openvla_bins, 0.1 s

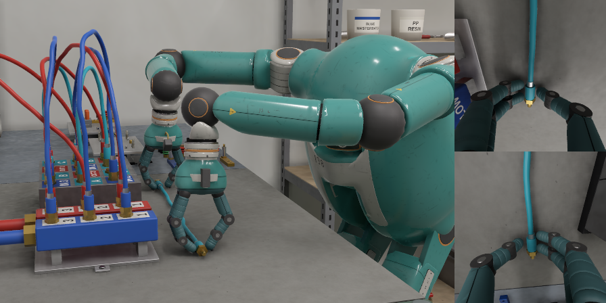R -160 72 1507, -9 94 32, -96 0 -29, 20, tips 0 -20 146, 12 18 147, -12 18 147. L -47 159 1097, -2 100 5, 97 0 25, 19, tips 0 18 143, 12 -18 145, -12 -17 145. Base. Camera 395, 0 -98 -20

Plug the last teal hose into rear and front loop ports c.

128 128 128 128 128 128 23 128 130 128 128 125 128 128 126 128 128 128 128 128 128 128 0 128 123 124 128 133 126 128 132 126 128 128 128
